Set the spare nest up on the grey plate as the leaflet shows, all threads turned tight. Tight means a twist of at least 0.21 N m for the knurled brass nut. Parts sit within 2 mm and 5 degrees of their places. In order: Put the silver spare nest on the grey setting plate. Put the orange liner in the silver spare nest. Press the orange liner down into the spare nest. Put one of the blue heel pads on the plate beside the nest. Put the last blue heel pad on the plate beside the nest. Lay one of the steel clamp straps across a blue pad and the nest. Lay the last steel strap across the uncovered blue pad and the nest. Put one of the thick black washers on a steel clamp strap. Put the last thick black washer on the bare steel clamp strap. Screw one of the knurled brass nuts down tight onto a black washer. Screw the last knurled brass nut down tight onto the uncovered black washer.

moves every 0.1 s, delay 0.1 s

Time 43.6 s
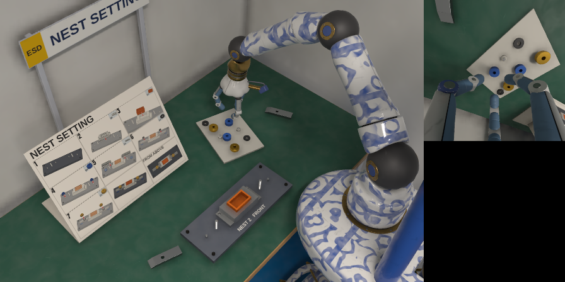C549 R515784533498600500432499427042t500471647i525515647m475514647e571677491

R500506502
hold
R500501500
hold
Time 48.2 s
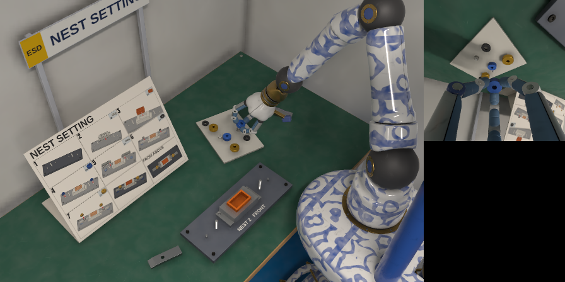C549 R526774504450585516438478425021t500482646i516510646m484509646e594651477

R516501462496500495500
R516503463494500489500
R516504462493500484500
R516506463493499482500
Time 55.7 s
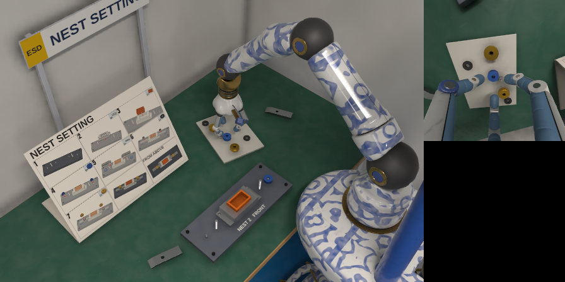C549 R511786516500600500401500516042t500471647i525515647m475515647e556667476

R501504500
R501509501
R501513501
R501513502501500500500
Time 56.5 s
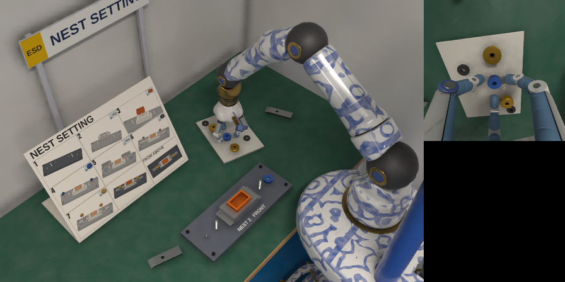C549 R512795516500600500401500516042t500471647i525515647m475515647e554673478

R500507500
R500504500
R500502500
Rt500503500i498499500m502499500
Rt500505500i496498500m504498500
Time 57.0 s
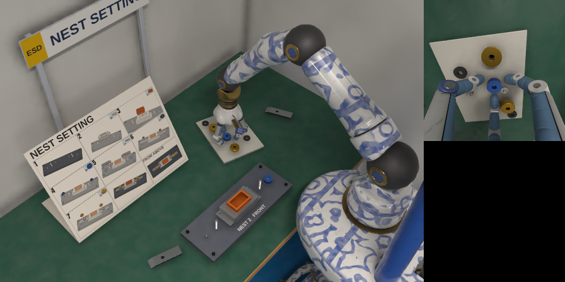C549 R512796516500600500401500516041t500471647i525514646m475514647e553674478

hold
Rt500505500i496497500m504497500
R501502501t500505500i496497500m504497500
Rt500505500i495497500m504497500
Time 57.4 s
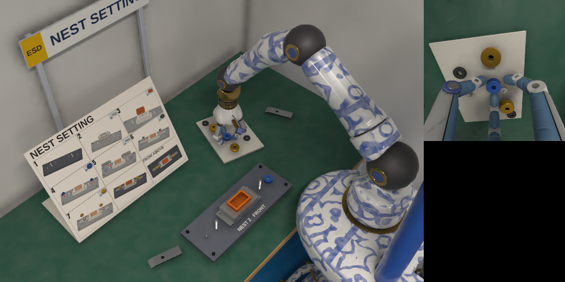C549 R512796516500600500401500516032t500478647i524514647m480511647e553674478

Rt500505500m505498500
Rt500505500m505498500
Rt500500499i494497500m501500500
Rt500499499
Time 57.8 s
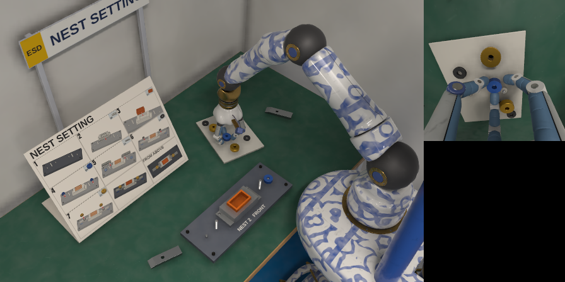C549 R512796516500600500401500516028t500481647i523513648m483511647e553674479

Ri493496499
Ri493496499
hold
Ri492496498
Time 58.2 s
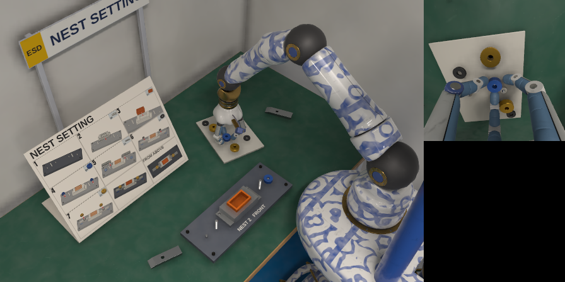C549 R512796516500600500401500516029t500479646i523513648m482511647e553674479

hold
hold
Rt500499500i494496499
hold
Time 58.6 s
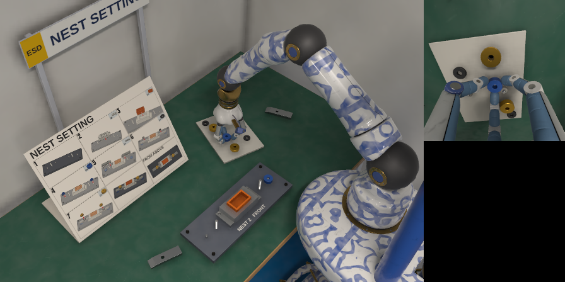C549 R512796516500600500401500516026t500479646i519511647m482511647e553674479

hold
Ri494497499
hold
Ri493496499
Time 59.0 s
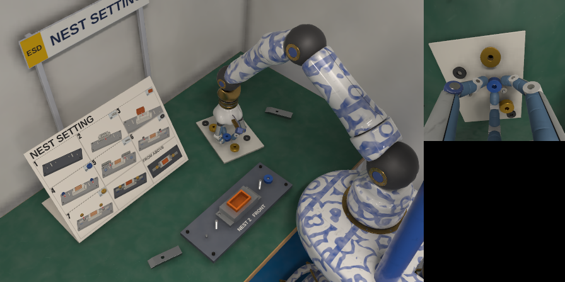C549 R512796516500600500401500516026t500478646i519511648m482511647e553674479

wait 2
Ri492496498
hold
Ri496498498m501499499
Rt500506498i489494495m509495496
Rt500512495i482490490m516490491
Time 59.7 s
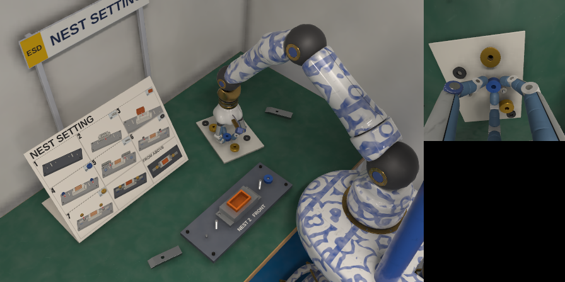C549 R512796516500600500401500516023t500479646i516509647m484510646e553674479

Rt500516493i477487486m521488488
hold
Ri479488488m519489489
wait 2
R501497501
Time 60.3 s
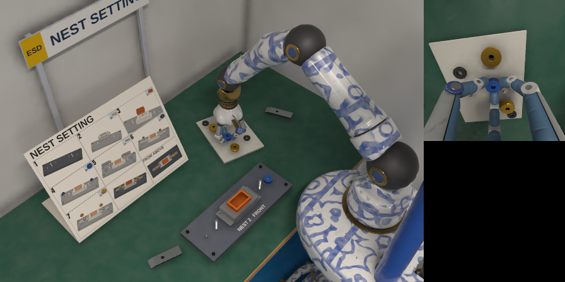C549 R512797516500600500401500516021t500480646i515508646m484509646e553674479

R501491500
R501482499503500503500
R500474496507500506500
R498469486510500509500
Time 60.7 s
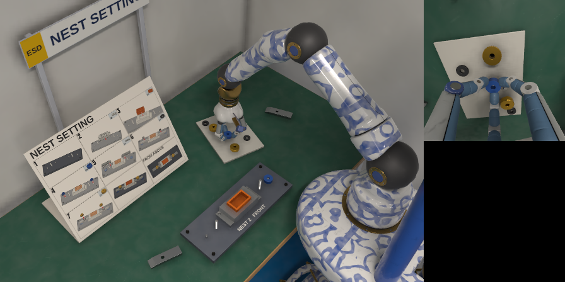C549 R512792516497600503401497516021t500480646i515508647m484509646e556667475

R496468474511501512500
R495472463512501514500
R494478457511500515500
R493483454509500516500
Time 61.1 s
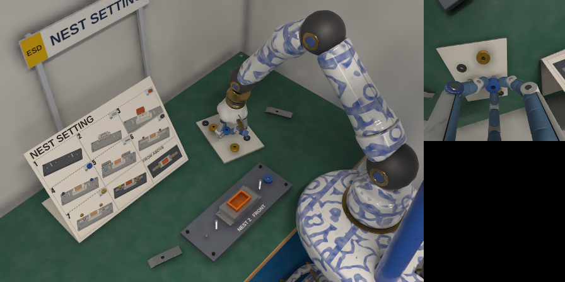C549 R510779503477595521405474514021t500480646i515508647m484509646e560651460

R492486452507500517500
R492489451506499518500
R492492452505499518500
R492494453502499515500
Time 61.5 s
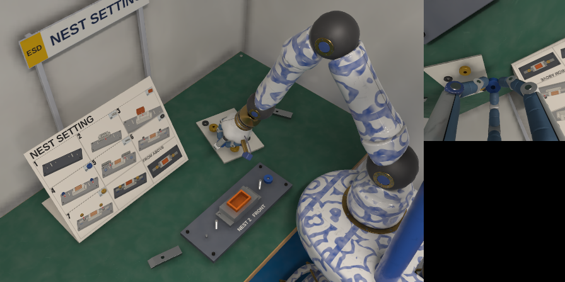C549 R507774486457586529413453511021t500480646i515508647m484509646e561645447

R492495453498499511500
R491497453494498505500
R491499453491498499500
R490501453488498493500
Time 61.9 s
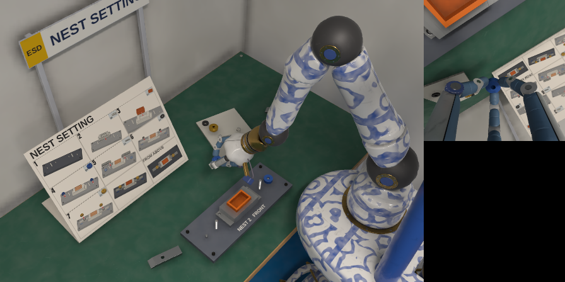C549 R503772464447582523419443513020t500480646i515508647m484509646e561643440

R490503453487498488500
R489504454488499485500
R489505453489500483500
R489507452490500483500
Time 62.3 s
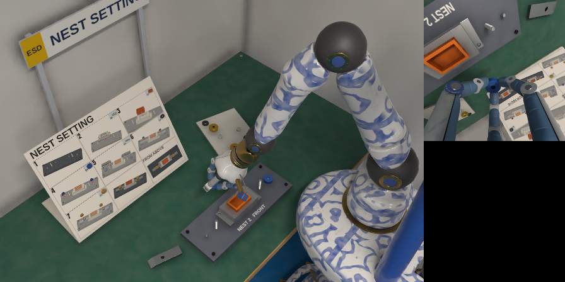C549 R500774444465593509409464520020t500480646i515508647m484509646e558643430

R489510453492500483500
R490514456494500482500
R491518461496500482500
R494522475498500484500
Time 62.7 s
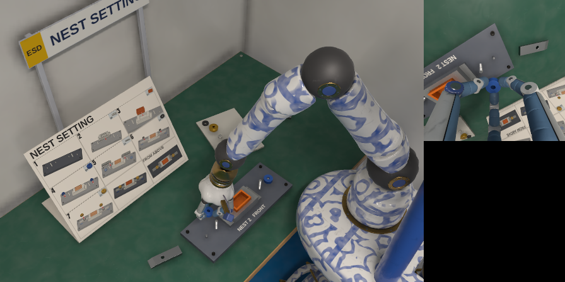C549 R497779427486599501403486522020t500480646i515508647m484509646e548649417

R497524487499500488500
R499520496499500493500
R500514499
R500508500t500515493i480490488m519489489
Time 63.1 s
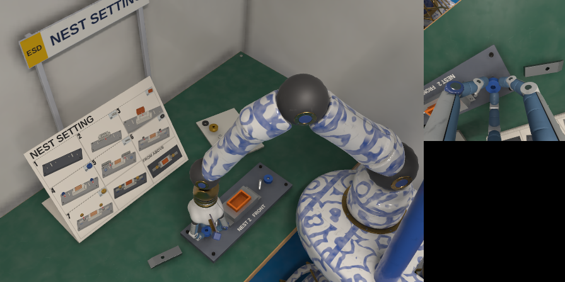C549 R496788422502600500403501522020t500480646i515508647m484509646e540657414

R500505500
R500502501500500501500
R500501501
R500500500
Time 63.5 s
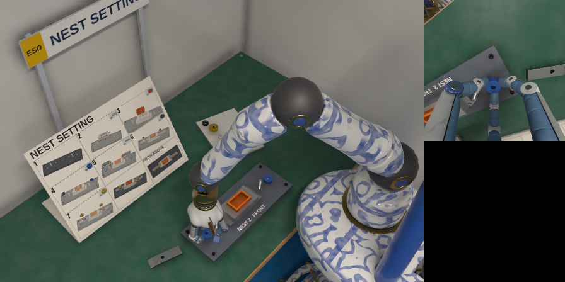C549 R496790422501600500403501523021t500480646i515508647m484509646e540658415

hold
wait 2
R500501501
R500503503
R500504503
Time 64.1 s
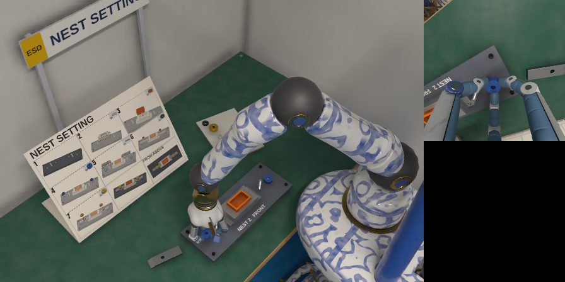C549 R496790422501600500403501522021t500480646i515508647m484509646e539658415

R500504502
R500504501
R500504501
R500504501
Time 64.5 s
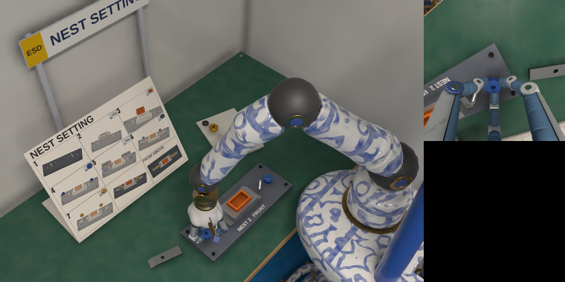C549 R496792423501600500403501522021t500480646i515508647m484509646e538660415

R500504500
R500504500
R500504500
R500503500
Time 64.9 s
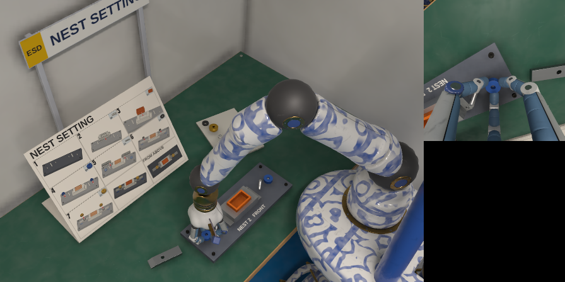C549 R496794423501600500403501522021t500480646i515508646m484509646e537661416

R500502500
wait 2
Rt500512494i485492492m515491492
R500499500t500504499i495497498m505497498
Rt500499500i501500500m499500500
Rt500499500i501501500m499501500
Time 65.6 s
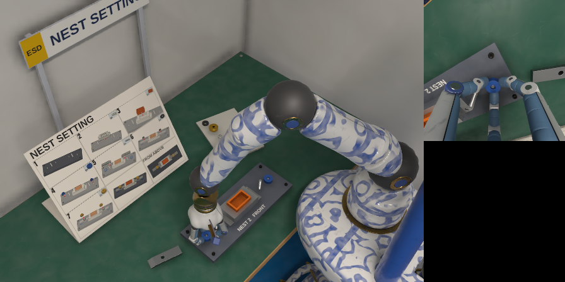C549 R496794423501600500403501522024t500479646i516509647m483509646e537661416

Rt500498500i501501500m499501500
Rt500498500i501501500m499501500
Rt500495500i506503500m495503500
Rt500495500i507504500m495503500
Rt500497500
hold
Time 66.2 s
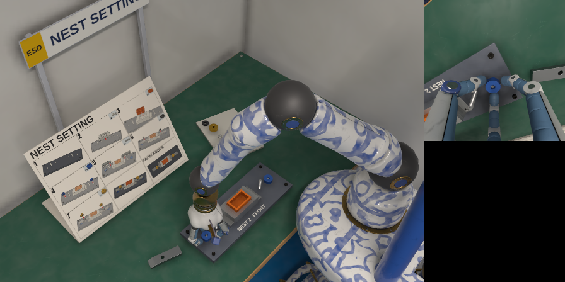C549 R496794423501600500403501522036t500473646i522513647m478513646e537661416

R501499500
R501496500
R500492500
R500489500
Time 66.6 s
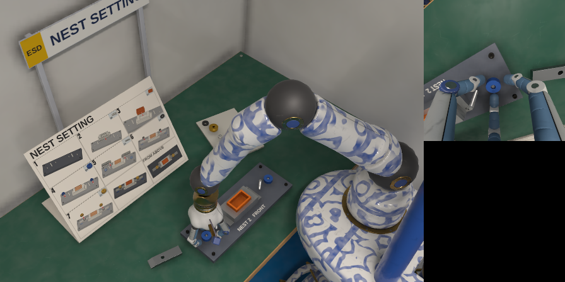C549 R496793423501600500403501522038t500473646i524513647m477513646e538660415

R500486500
R500482500
R500479500
R500479500
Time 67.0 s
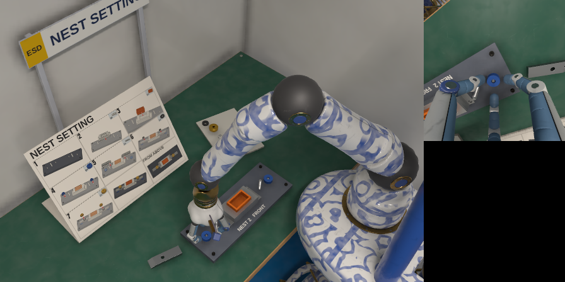C549 R496787423501600500403501522038t500473646i524514647m477513646e542656415

R500481500
R500486500
R500492500
R500497500
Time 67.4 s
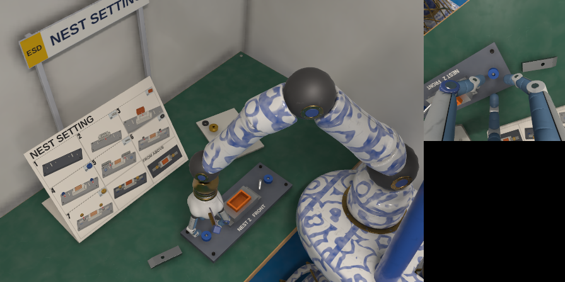C549 R496780423501600500403501523038t500473646i524514647m477513646e545652415

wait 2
Rt500499501i501501500m498501501
Rt500488504i510506503m489507504
Rt500469505i527516504m473516505
Rt500458502i540523501m460523501
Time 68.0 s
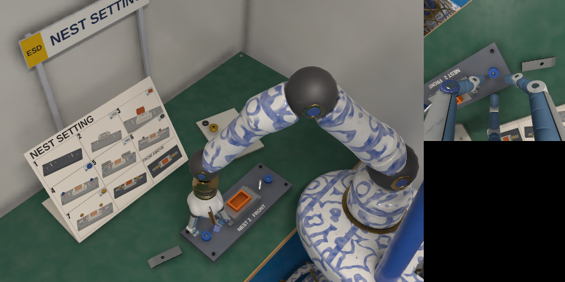C549 R496780423501600500403501522050t500467649i528516649m471516649e545652415

Rt500460497i538522496m462522496
Rt500472495
Ri512507496
hold
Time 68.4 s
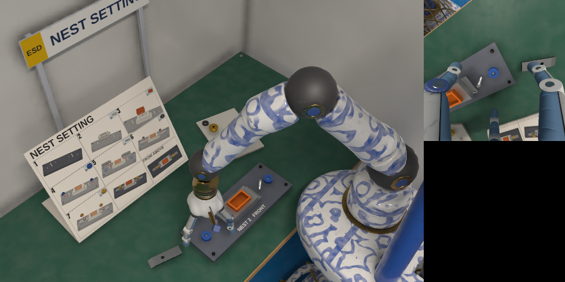C549 R496780423501600500403501522141t500421648i568539647m432539648e545652415

hold
hold
R500499500500501500500t500501500i499499500m501500500
R496499498500503500500t500508500i494497500m506497500
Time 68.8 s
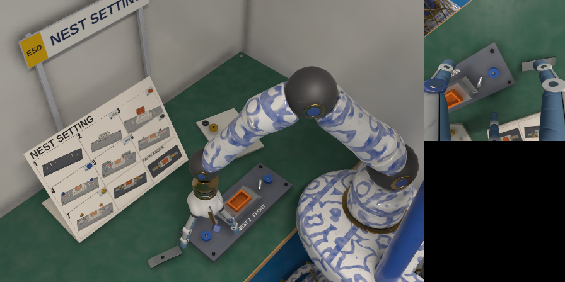C549 R496780423501600500403501523142t500418647i571541646m429541646e545652415

R492498496500505500500t500512500i490494500m510494500
R486499494500509500500t500511500i490494500m510494500
R482500493500513500500t500509500i490494500m510494500
R480501492500516500500t500506500i490494500m510494500
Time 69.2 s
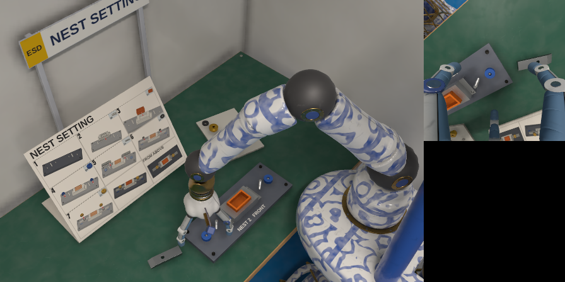C549 R491779421501600500406501535121t500431647i559534647m441534647e543655412

R479502491500518501500t500505500i490494500m510494500
R479503491500519501500t500505500i490494500m510494500
R480503491500519500500t500506500i490494500m510494500
R480504492500519500500t500508500i490494500m510494500
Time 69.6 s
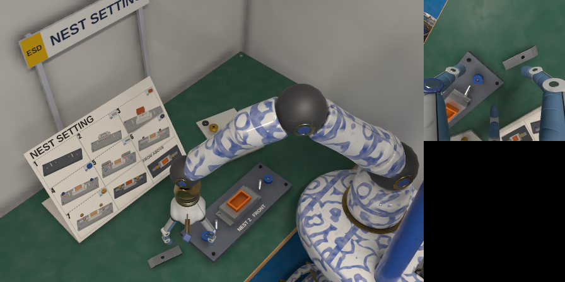C549 R483780418501600500417500556101t500437647i549528647m451528647e539660407

R480505492500519501500t500508500i490494499m510494499
R480507492500519501500t500509499i490494494m510494494
R482509492499518501500t500509500i489494491m510494491
R483512493499516501500t500509499i489494487m510494487
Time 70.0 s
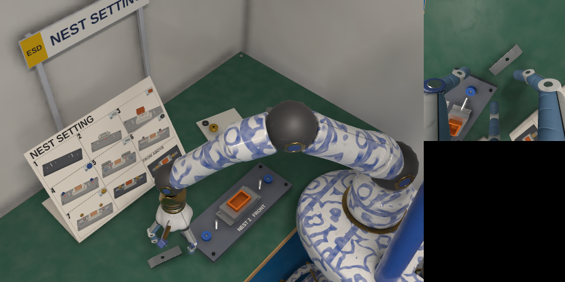C549 R474783414501600500438500578071t500448647i535520642m466520642e535667403

R485514494500515500500t500510497i496498494m504498494
R490514496500511500500t500512492i497498494m504498494
R494511497500508501500t500512489
R497507499t500510491i499499499m501499499
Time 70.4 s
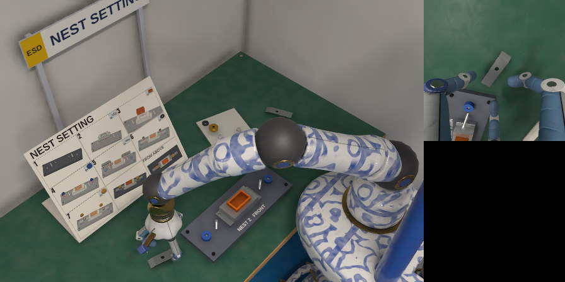C549 R469789412501600500452500588052t500463640i528516633m472516633e531673401

R499505500t500506499i495497498m505497498
R500503500500500500500t500497503i499500500m500501500
Rt500499500m500501500
R500500500t500501494i502501500m498501500
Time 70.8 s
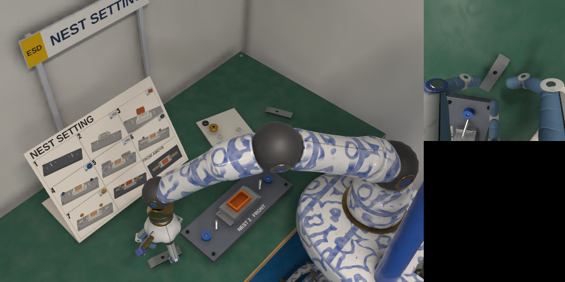C549 R469791412500600500453500588047t500466639i526515632m474515632e530675401

Rt500503494
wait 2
R501504501
R500509501
R500514502
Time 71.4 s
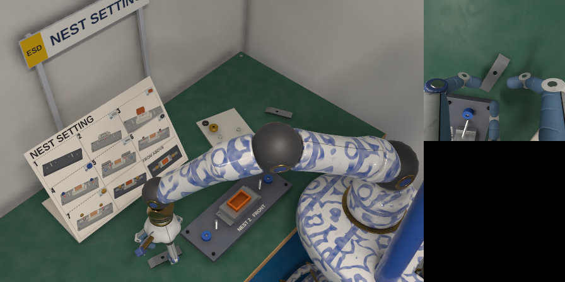C549 R469792412500600500453500588047t500468632i528516632m473516632e530676401

R500516502499500500500
R500517501
R500515500
R500513500
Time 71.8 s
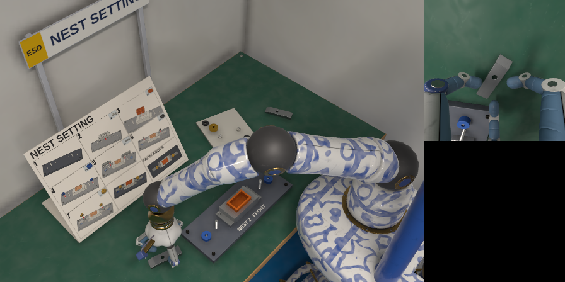C549 R469799412501600500453501588047t500468632i528516632m472516632e527680402

R500510500
R500507501
R500504500
hold
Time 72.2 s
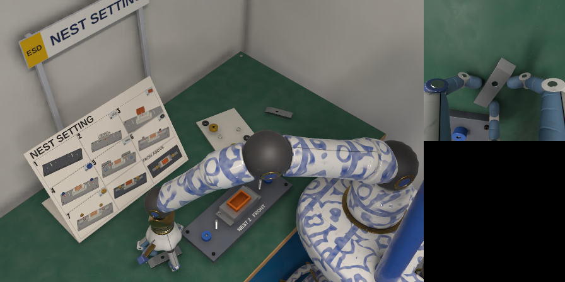C549 R469802412500600500453501588047t500468632i528516632m472516632e526682402

R500501500t500502500i498499500m502499500
Rt500504500i496498500m504498500
Rm504498501
Ri496498500m504498501
Rt500504501i496498501m504498501
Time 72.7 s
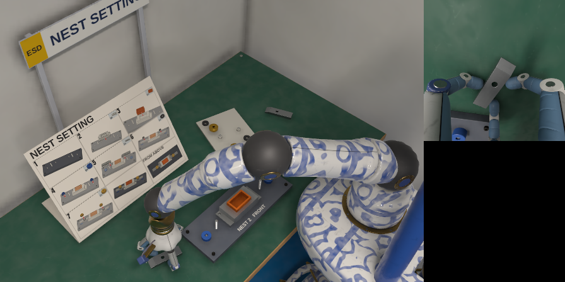C549 R469802412500600500453501588040t500472632i524514632m476514632e526682402

Rt500505501i496498501m504498501
Rt500500501i496498500
Rt500499500i496497500m499500500
Ri495497500m499500500
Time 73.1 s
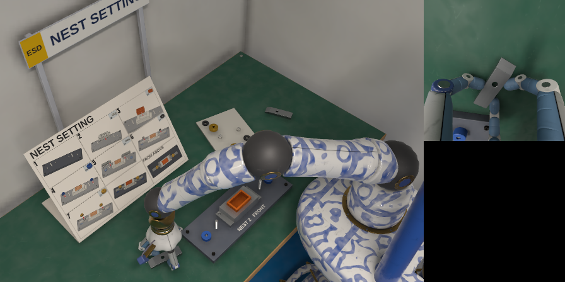C549 R469802412500600499453501588034t500473633i521513633m479512633e526682402

Ri496497500
Ri496497500
Ri496496500
Ri498498500
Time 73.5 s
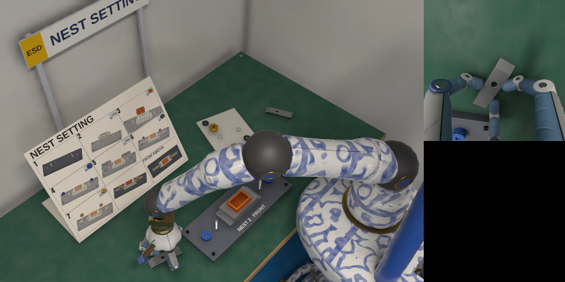C549 R469802412500600499453501588033t500472633i517511633m478512632e526682402

Rt500504498i497497497m504498498
Rt500508497i494495495m508496496
Rt500510496i491494493m510494494
Rm507495496
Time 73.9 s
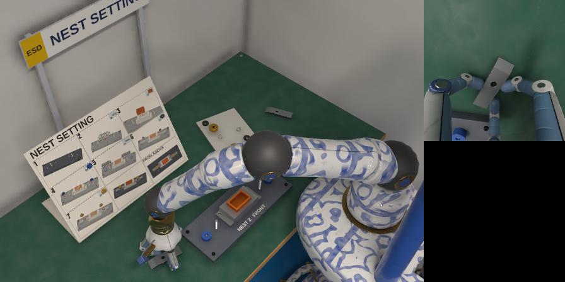C549 R469802412500600499453501588027t500473632i514511631m483512630e526682402

Ri493492495m504494497
Ri496492497m502494499
hold
hold
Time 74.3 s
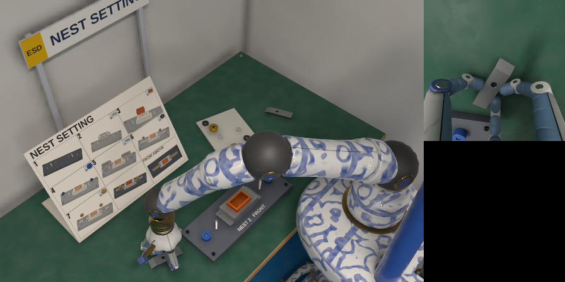C549 R469802412500600499453501588025t500474632i512511631m485511630e526682402

R500498500t500509496i498491496m502494498e502499496
R500495500
R500493500
R501491500
R501492500
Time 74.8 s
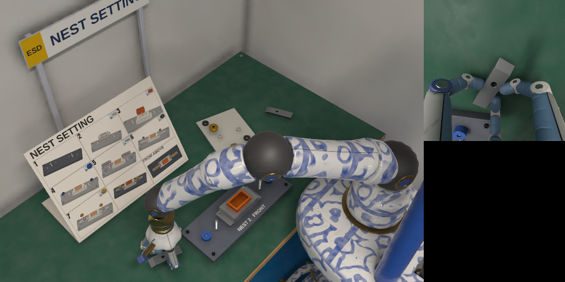C549 R469800412500600500453501588025t500474633i512511631m485511631e527681401

R500491500i499490496m501493498
R500491500
R500492500500497500500
R500495500500480500500
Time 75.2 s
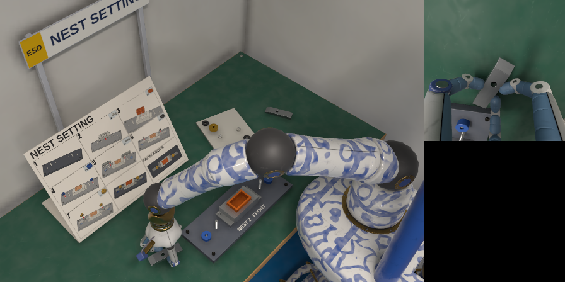C549 R469797412500600500452500588025t500473633i512511631m485511631e528678401

R500498501501461501500t500510495i499490497m499494499
R500499501501451501500
R500499500501449500500
R500499500500450500500
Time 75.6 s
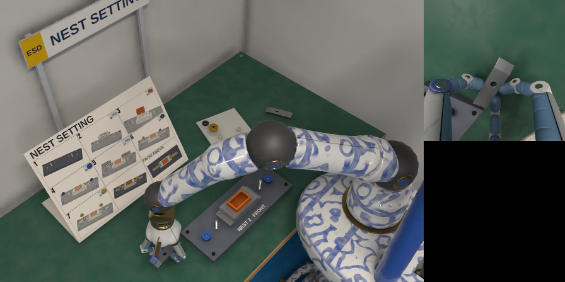C549 R469797412500600500414500550025t500473633i512510632m485511631e528677407

R500499500500449500500
R500499501501450500500i500490496m499493498
R500499501501450500500
R500499500500450500500
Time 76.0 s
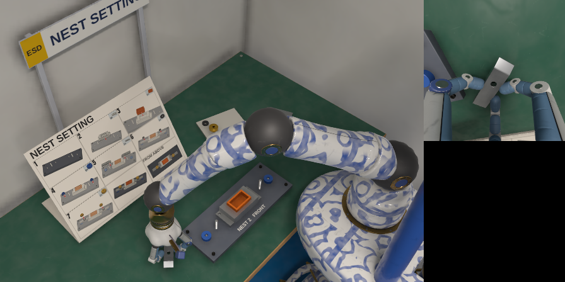C549 R469797412500600500402500480025t500473633i512510632m485511631e527676414

R500499500500450500500
R500499500501450500500e499500512
R500499500501449500500
R500499501501449500500
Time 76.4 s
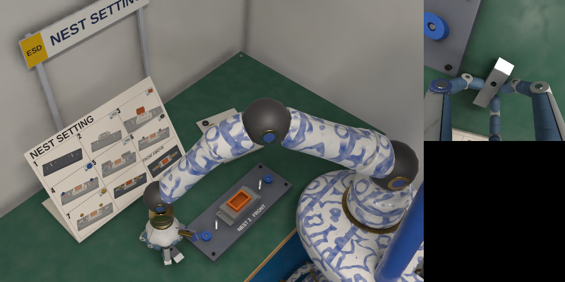C549 R469796412500600500448500414025t500473633i512510632m485510631e526676420

R501499501500452500500
R501495500500467500500
R502490500500483500500
R506484502500489500500
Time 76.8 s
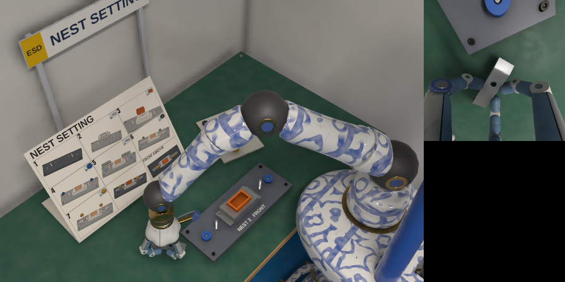C549 R469795412500600499494499400025t500473633i512510632m484510631e527675426

R511479505501487500500
R517478507501484500500
R522479509500481500500t500511494i500491497
R526483511500480500500
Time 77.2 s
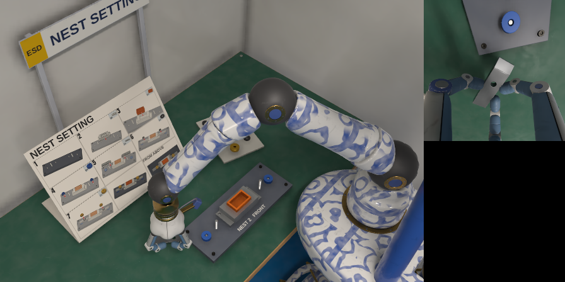C549 R476786415500600500518500402025t500473633i512510632m484510631e533666430

R529487512500480500500
R530491512500481499500
R531494513501481499500
R531497513501480499500
